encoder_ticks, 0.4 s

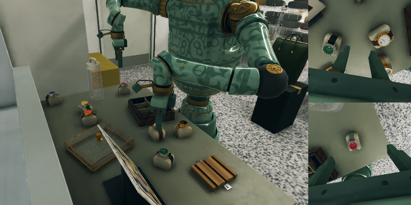R joints 110 59 -114 131 -121 91 -119, 367 -242 176, -1 0 -100, -28 -96 1, 110. L joints 61 54 -65 114 106 -113 45, 431 259 114, 0 -1 -100, -72 -69 0, 41. Torso joints 313. Base. Camera 782 761 539, -47 -73 -49, -85 52 3
3296,2722,755,3542,668,3081,690,110,2742,2665,1310,3344,3250,767,2561,41,313,0,0,2048

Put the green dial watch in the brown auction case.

3296,2722,754,3542,668,3081,690,110,2712,2721,1372,3232,3248,812,2253,41,313,0,0,2048
